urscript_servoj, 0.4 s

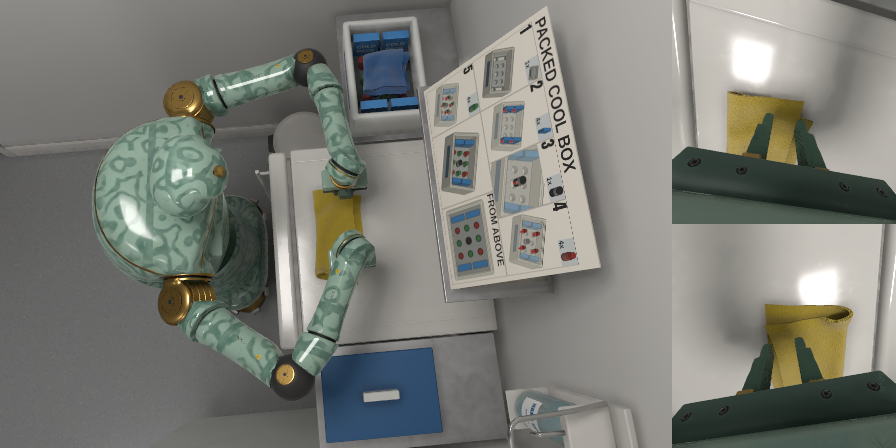R joints 132 37 -106 108 -103 101 -56, 516 -156 52, 0 -1 -100, -100 -4 0, 29. L joints 113 19 -82 99 -127 124 130, 507 42 51, -1 1 -100, 100 4 -1, 29. Torso joints 156. Base. Camera 470 -306 1277, 1 21 -98, 100 -5 0
servoj([2.3117, 0.6487, -1.8521, 1.8817, -1.8055, 1.7595, -0.9851]) # right
rq_move(187) # right
servoj([1.9733, 0.3302, -1.4284, 1.7248, -2.2094, 2.1596, 2.2652]) # left
rq_move(188) # left
set_torso([0.156])
set_base([0.000, 0.000, 0.0000])

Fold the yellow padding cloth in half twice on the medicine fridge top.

servoj([2.2690, 0.6672, -1.8662, 1.9188, -1.8385, 1.7153, -0.9446]) # right
servoj([1.9203, 0.3390, -1.4377, 1.7392, -2.2354, 2.1160, 2.2878]) # left
